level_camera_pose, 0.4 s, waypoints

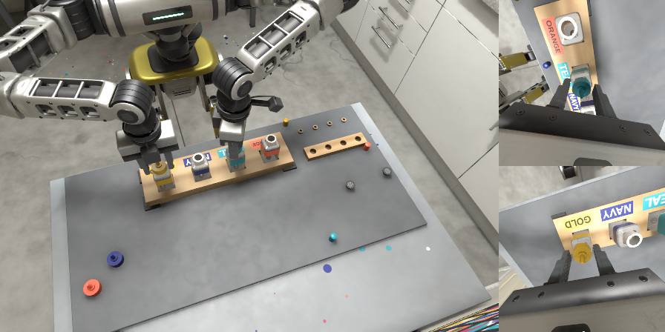R -193 645 397, 0 100 0, 96 0 29, 42. L -21 644 454, 0 100 0, -11 0 -99, 42. Base. Camera 763, 2 85 53, 100 -2 0
R452661349500600500596500529042 L495661364500600500489500401042 B500500500

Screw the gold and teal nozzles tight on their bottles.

R452661349500600500593500536024 L494661364500600500496500400024
